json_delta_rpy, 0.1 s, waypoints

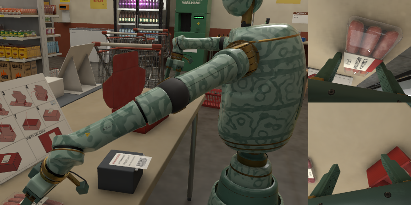R 472 -266 152, 16 19 -97, -75 66 0, 82. L 525 716 17, 58 6 -81, -10 100 0, 68. Base. Camera -4 1207 502, 34 -89 -29, -93 -37 2

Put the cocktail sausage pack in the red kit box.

{"right": {"position": {"x": 0.1, "y": 0.7, "z": 0.0}, "rotation": {"roll": -0.1, "pitch": 0.1, "yaw": 0.4}}, "left": {"position": {"x": -0.4, "y": 0.3, "z": 0.8}, "rotation": {"roll": 0.1, "pitch": 0.4, "yaw": -0.2}, "grip": 0.46}, "base": {"forward": -0.2, "left": 0.0, "turn_left": 0.0}}
